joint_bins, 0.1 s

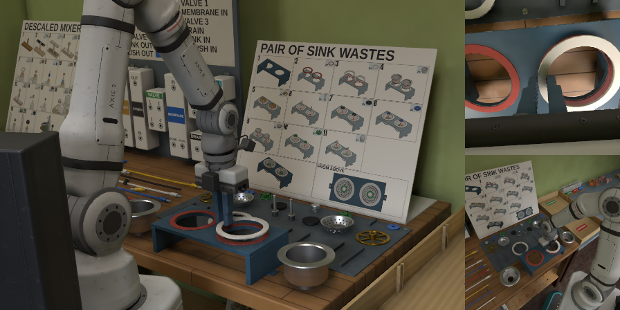R joints 24 10 137 0 32 0, 373 -139 91, 1 -1 -100, -40 -92 0, 12. Torso joints 512. Camera -828 -525 618, 92 27 -29, 27 -96 -5

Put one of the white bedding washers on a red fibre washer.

128 130 128 128 126 128 19 128
